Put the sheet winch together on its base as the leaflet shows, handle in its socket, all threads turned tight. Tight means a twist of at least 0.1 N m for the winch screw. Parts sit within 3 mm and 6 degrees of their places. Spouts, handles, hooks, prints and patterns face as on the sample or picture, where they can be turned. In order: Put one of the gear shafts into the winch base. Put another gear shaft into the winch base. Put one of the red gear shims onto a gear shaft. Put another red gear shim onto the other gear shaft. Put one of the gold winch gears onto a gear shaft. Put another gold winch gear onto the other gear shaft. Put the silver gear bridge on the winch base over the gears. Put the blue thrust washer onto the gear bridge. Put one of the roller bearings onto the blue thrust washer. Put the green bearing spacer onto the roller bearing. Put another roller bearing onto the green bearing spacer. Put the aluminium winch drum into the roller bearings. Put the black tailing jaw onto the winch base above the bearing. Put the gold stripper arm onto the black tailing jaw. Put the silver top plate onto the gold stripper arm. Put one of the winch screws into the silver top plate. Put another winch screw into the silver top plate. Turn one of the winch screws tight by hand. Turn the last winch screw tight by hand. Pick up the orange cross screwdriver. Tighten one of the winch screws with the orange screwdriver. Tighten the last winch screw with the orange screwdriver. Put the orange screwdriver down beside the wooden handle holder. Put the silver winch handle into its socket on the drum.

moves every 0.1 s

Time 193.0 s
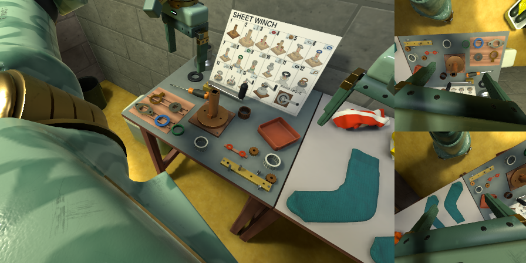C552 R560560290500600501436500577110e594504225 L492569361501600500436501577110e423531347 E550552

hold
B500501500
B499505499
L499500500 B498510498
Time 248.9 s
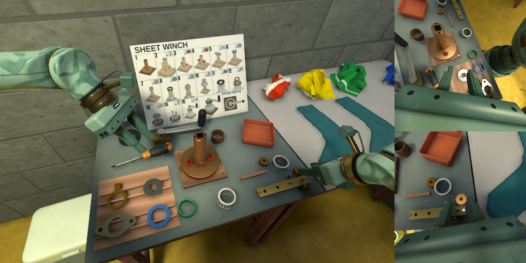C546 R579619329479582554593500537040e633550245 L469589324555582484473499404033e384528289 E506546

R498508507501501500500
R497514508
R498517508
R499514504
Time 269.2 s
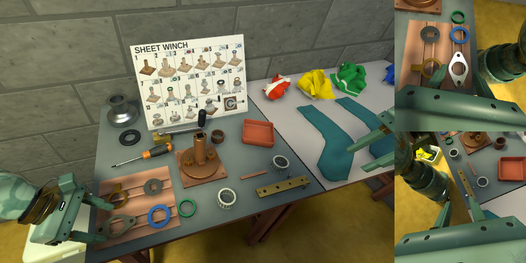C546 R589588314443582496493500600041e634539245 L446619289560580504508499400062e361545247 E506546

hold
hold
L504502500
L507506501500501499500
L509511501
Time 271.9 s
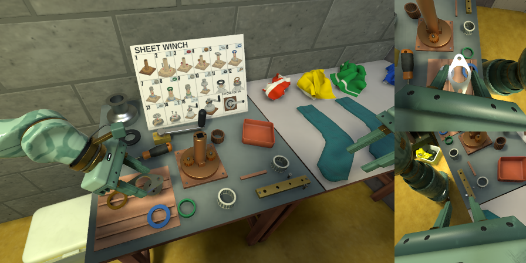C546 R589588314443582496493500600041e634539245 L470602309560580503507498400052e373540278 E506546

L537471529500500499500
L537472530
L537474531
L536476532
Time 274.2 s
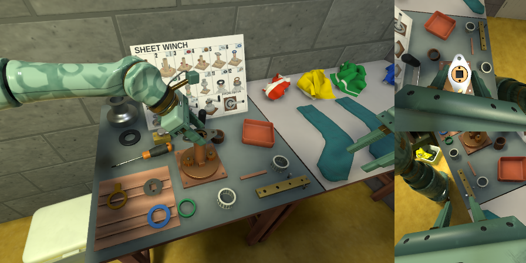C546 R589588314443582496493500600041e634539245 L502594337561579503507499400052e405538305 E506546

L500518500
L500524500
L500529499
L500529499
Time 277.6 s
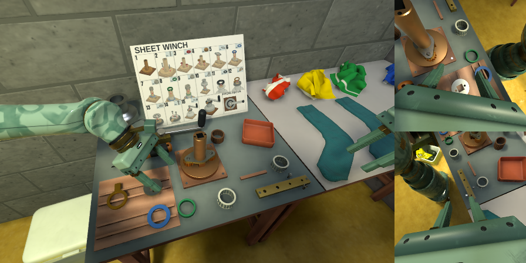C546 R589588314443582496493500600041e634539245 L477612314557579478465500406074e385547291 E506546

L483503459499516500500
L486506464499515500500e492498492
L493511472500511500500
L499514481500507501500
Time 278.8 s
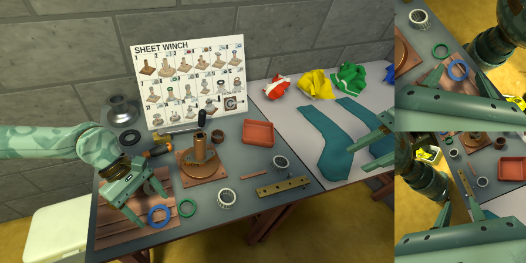C546 R589588314443582496493500600041e634539245 L472619296550579466445499417074e383549288 E506546

L505507497
L507510496
L507512496
L505511498
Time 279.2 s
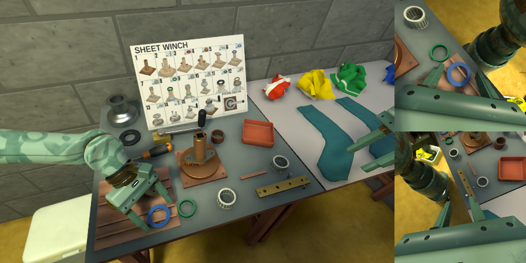C546 R589588314443582496493500600041e634539245 L475624295550579466444499417074e385552290 E506546

L502507499
L500503499
hold
hold
L500500500500500500474
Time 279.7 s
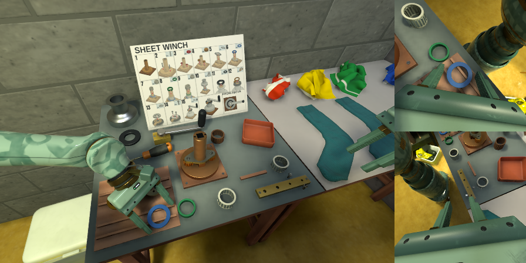C546 R589588314443582496493500600041e634539245 L476625295550579466445499417074e386553291 E506546

hold
hold
hold
L499500499
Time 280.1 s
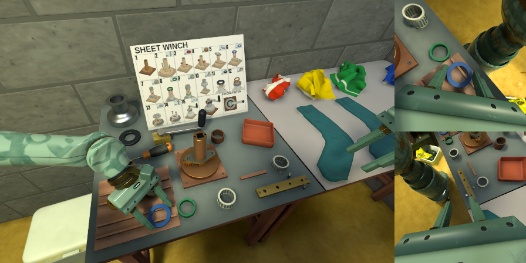C546 R589588314443582496493500600041e634539245 L476625295550579466445500417058e386553291 E506546

L499495499
L500489499
L503480503500498500500
L506473508499496500500
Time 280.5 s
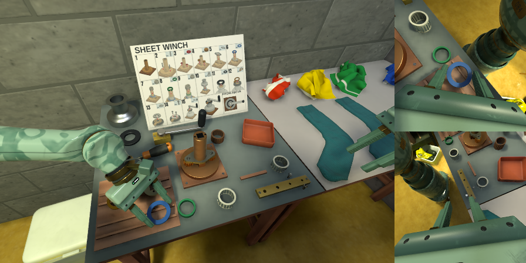C546 R589588314443582496493500600041e634539245 L476619296551579467446499416058e385551290 E506546

L511467516499492500500
L516464524500488500500
L520463529500485500500e508483509
L521463533500483499500e510482510
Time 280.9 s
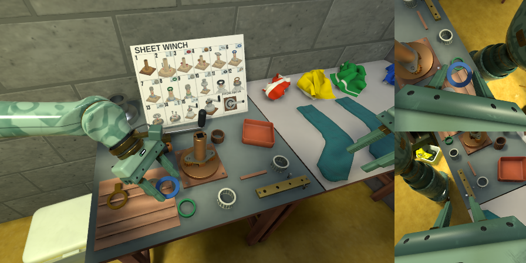C546 R589588314443582496493500600041e634539245 L483604307556580476463498407058e387544293 E506546

L522463534501483499500
L522464535501483500500
L523468537501482500500
L524472538500482499500
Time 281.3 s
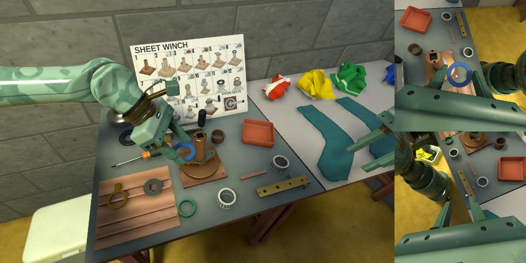C546 R589588314443582496493500600041e634539245 L493589322560580492489498401058e393537298 E506546

L523479537500483499500
L520486533501485500500
L515498526501489500500
L510507518501493500500
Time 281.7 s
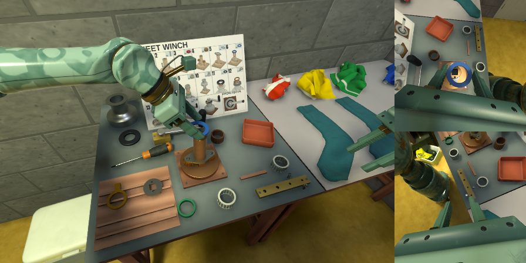C546 R589588314443582496493500600041e633539245 L501585336560580504508498400058e402534303 E506546

L504513509501496500500
L501513502
L500508499
hold
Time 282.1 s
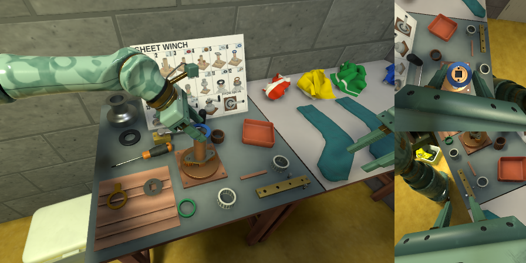C546 R589588314443582496493500600041e634539245 L502590337560580506511499401058e404537304 E506546

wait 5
L500501500
L500502500
L501504500
L501505501
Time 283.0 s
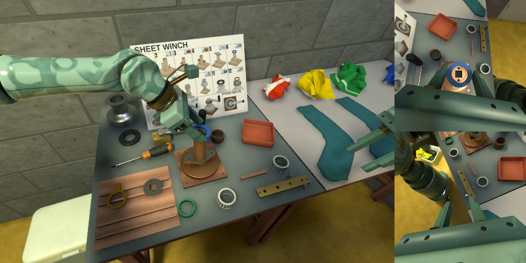C546 R589588314443582496493500600041e634539245 L502591337560580506510499401058e404537304 E506546

L500505501
L500505500
L500505499
L500504499
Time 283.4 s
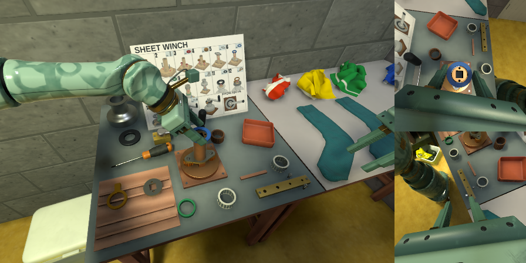C546 R589588314443582496493500600041e634539245 L502593337560580506511499401058e404538305 E506546

L500504500
L500504500
L500503499
hold
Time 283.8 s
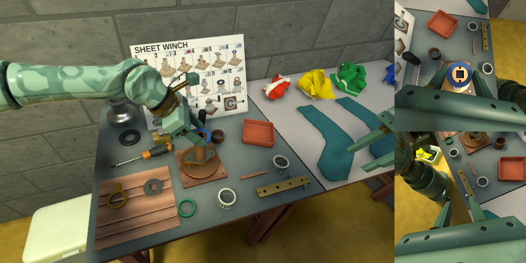C546 R589588314443582496493500600041e634539245 L503595338560580506511499401058e405539305 E506546

hold
hold
L499505500
L500511500
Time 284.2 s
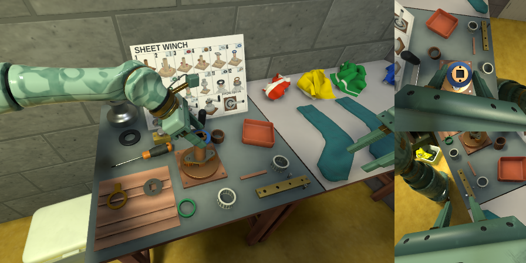C546 R589588314443582496493500600041e634539245 L502597338560580506511499401058e405540305 E506546

L500519499
L500525499e503509501
L500528499
L500527500
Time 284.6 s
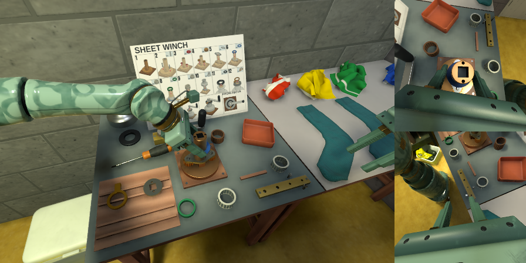C546 R589588314443582496493500600041e634539245 L503608338560580505510499401058e406544305 E506546

L499525500
L499519500
L500512499
L500507499
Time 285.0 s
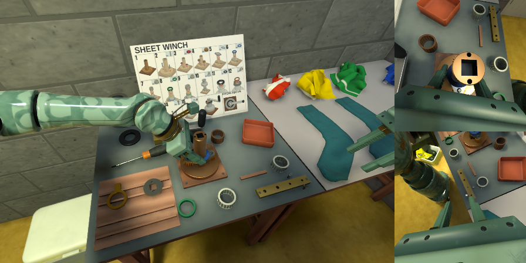C546 R589588314443582496493500600041e634539245 L503615338560580506511499401058e407549305 E506546

L500503499
hold
hold
L500500499500500500510
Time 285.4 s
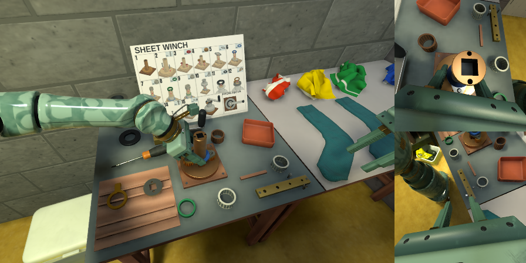C546 R589588314443582496493500600041e634539245 L503616338560580506511499401058e407550305 E506546

hold
hold
L500499500
R498501501500501500523 L498496500
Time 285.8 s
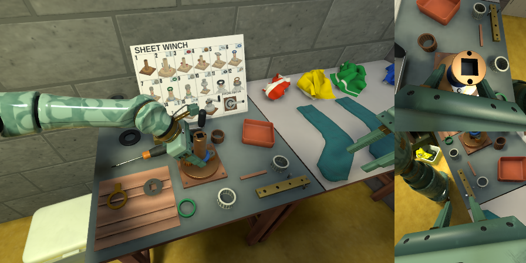C546 R589588314443582496493500600041e634539245 L503616337560580506511499401068e407550305 E506546

R495504505500503500500 L494492499
R491509510500507500500 L488486498
R486515515500511500500 L480479497500501501500
R481521521500514500500 L470475494500505501500
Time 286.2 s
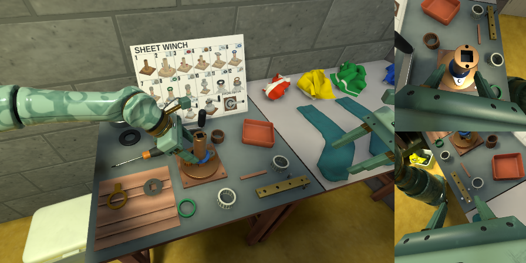C546 R584593320442582503505500600064e633541247 L496609336560580505509500400068e402546303 E506546

R477525525500517499500 L460475491499509501500
R475527528500519499500 L454477488499511501500
R475528528501519499500 L451478487500512501500
R477528525501517500500 L451478487500513501500
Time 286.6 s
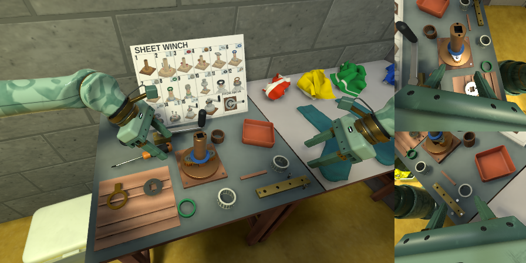C546 R573605332446582518531500595064e630545254 L476599332559581496493500400068e388542294 E506546

R480528519501512500500 L451478487499513501500
R486525513501508500500 L455480487499512501500
R491519507 L461483489500511501500
R495511502 L470487492500509501500
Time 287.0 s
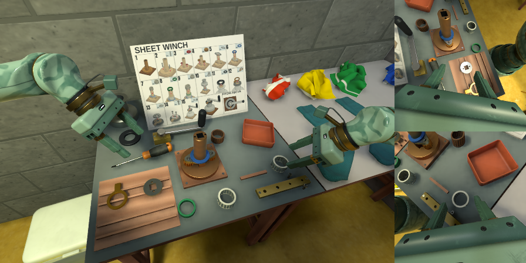C546 R568615337447582523540500592064e626550260 L458591327557581486477500403068e378538284 E506546

R498504500 L480491494499506501500
L489495496
L495498498500501500500
hold
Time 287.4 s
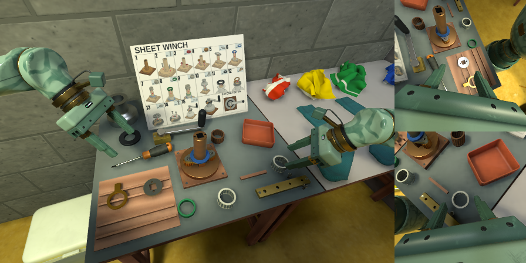C546 R567615337447582523540500592064e626551260 L454589326556581484473499404068e376538281 E506546

hold
hold
R497503501
R494506502500500499500
R492511502
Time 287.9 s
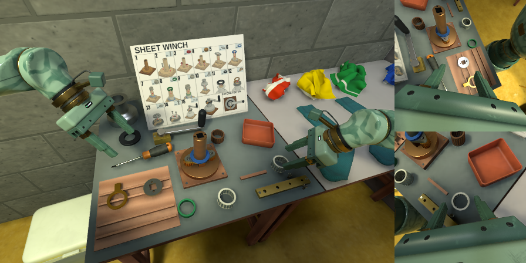C546 R566617338448582523540499592064e625551261 L454589326556581484473499404068e376538281 E506546

R491515502 L500499500
R494515501
R498512500
R500508500
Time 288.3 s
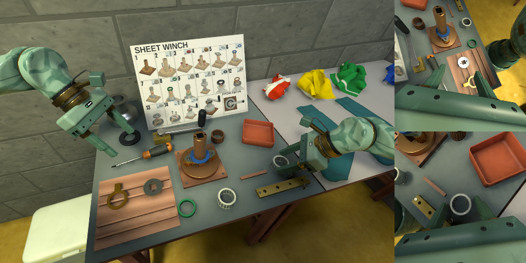C546 R564624338448582523540499592064e623554264 L454589326556581484473499404068e376537281 E506546

R500505500
hold
hold
hold
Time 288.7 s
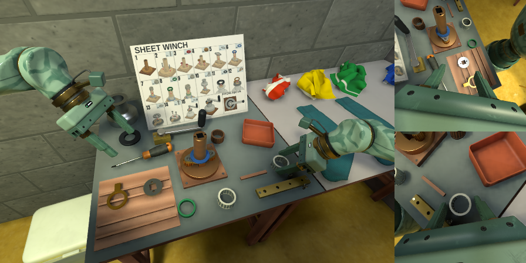C546 R564625338448582523540499592064e623555264 L454589326556581484473499404068e376537281 E506546

R500500499500500500476
hold
hold
hold
R500497500
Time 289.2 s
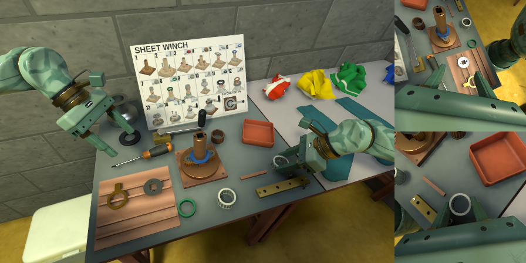C546 R564625338448582523540499592048e623555264 L454589326556581484473499404068e376537281 E506546

R500492500
R497484500e501490501
R491476500500499500500
R481470501500498500500
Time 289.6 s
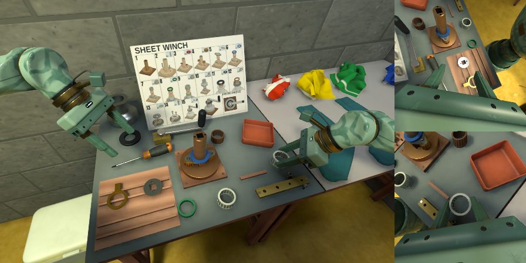C546 R561617339448582523540499592048e624552264 L454589326556581484473499404068e376538281 E506546

R470468501500497500500
R462468502500497500500
R458468502500496500500
R457469501500496501500
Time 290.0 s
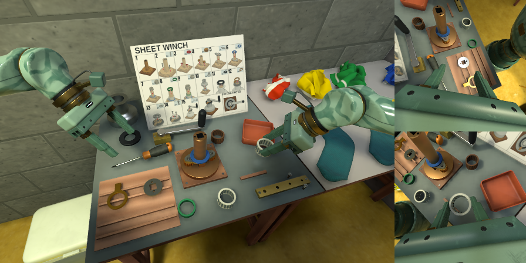C546 R544603339447582520535499594048e620547271 L454589326556581484473499404068e376538281 E506546

R456469501500497501500
R456470501500497500500
R456471501500496500500e477483523
R455472501500496500500
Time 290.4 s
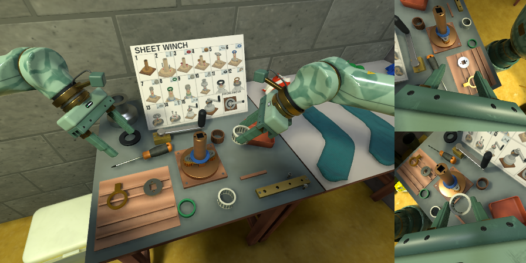C546 R525591339446582517530500596048e611541280 L454589326556581484473499404068e376537281 E506546

R454474501500497500500
R454477500501497501500
R456481500501497501500
R463490500500497500500
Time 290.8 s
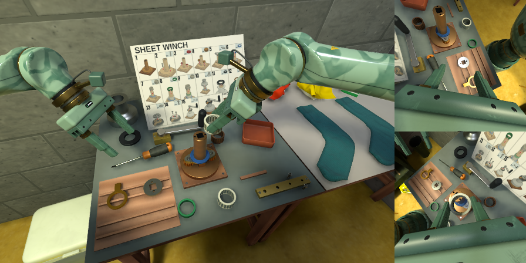C546 R506582340445582515525500597048e598535290 L454589326556581484473499404068e376537281 E506546

R472500500500498500500
R483508500
R493511499
R499510499
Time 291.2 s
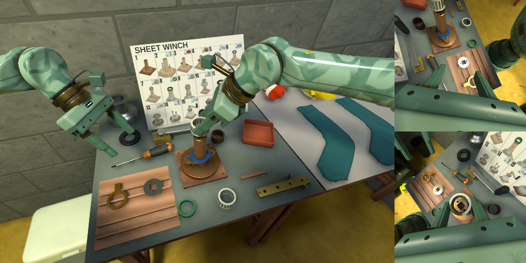C546 R499585340445582514524500597048e591537293 L454589326556581484473499404068e376537281 E506546

hold
hold
hold
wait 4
R500502498
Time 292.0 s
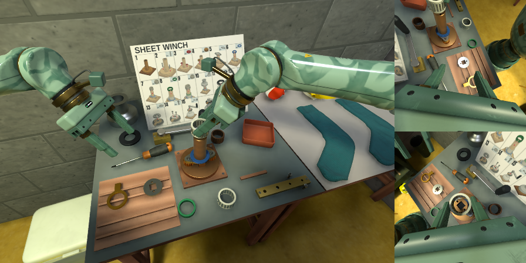C546 R499586340445582514524500597048e591537293 L454589326556581484473499404068e376537281 E506546

R500505497
R500507497
R500508498
R501510499
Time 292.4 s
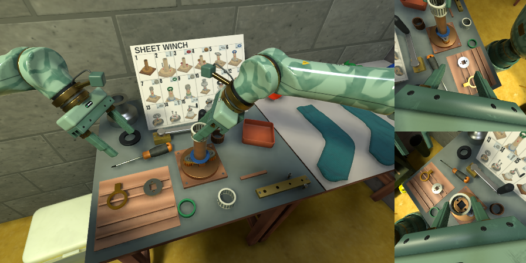C546 R499590339445582514524500597048e592539293 L454589326556581484473499404068e376537281 E506546

R501514499
R500520499
R500525499
R500528499501500500500
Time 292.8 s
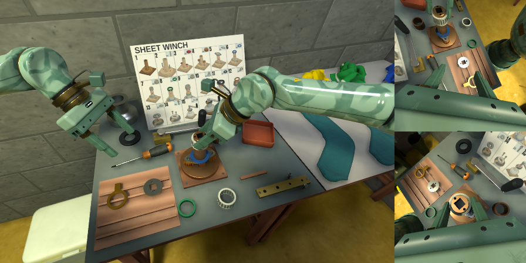C546 R499599339445582514524500597048e591544293 L454589326556581484473499404068e376537281 E506546

R500528499
R500524499
R500520499
R500513499
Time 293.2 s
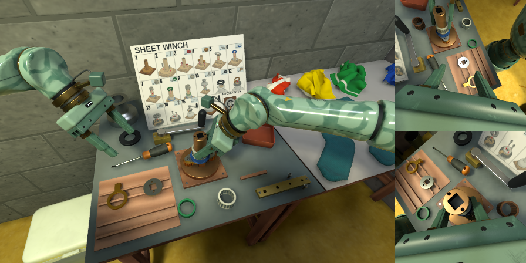C546 R499610339445582515524499597048e590550293 L454589326556581484473499404068e376537281 E506546

R500507499
hold
hold
R500500499500500500510
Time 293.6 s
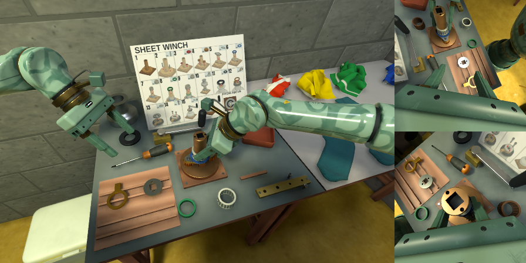C546 R499611339445582515524499597053e590551293 L454589326556581484473499404068e376537281 E506546

hold
R501499499 L501500499500500500496
R503494499 L504503497500501500500
R506487499 L509506494
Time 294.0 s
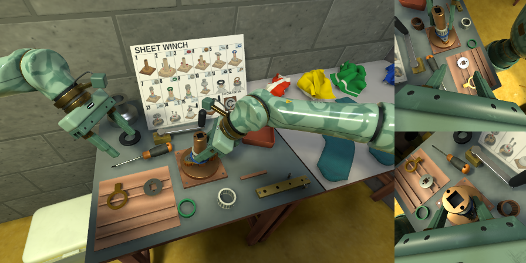C546 R500610339445582515524499597058e591551293 L455590326556581483472499404064e376538281 E506546

R511480497500499500500 L515511489500502500500e504500505
R517476496 L522515484500503500500
R526478496499496500500 L529520480500504500500
R534484495499494500500 L534524477500504500500
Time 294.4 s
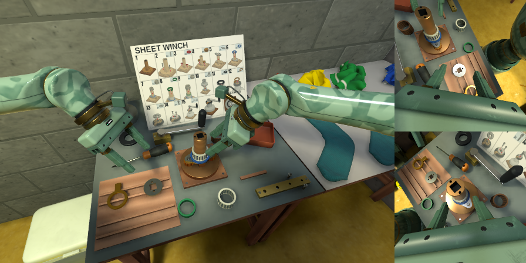C546 R509600337444582512520499598058e598546290 L465598318554581480468499405064e379539285 E506546

R537488492500493501500 L536526475500504500500
R537489487500492501500 L537526474500504500500
R536488482500491500500 L536526474500504500500
R534488480499492500500 L534525476500504499500
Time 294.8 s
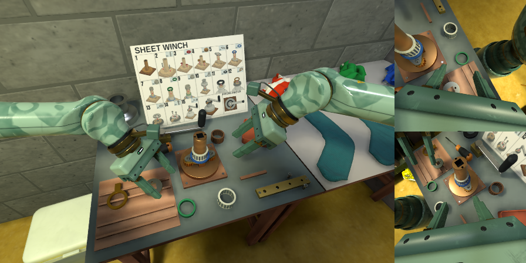C546 R525595331443582506509499600058e610544281 L481610307553582477462498408064e386545292 E506546

R533487479499492500500 L528525482500503499500e520512516
R532487478499492500500e522490477 L521524487501502500500
R530487478500492500500 L513519492501501500500
R527488480500493500500 L507513495
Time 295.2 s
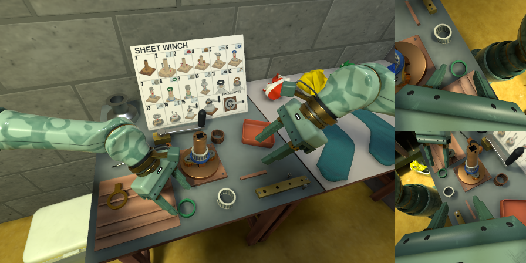C546 R539590322442582500497499600058e620540271 L489619303553581476459499409064e394550298 E506546

R520491485499494500500 L502507498
R513494490499496500500
R506497495
R502499498
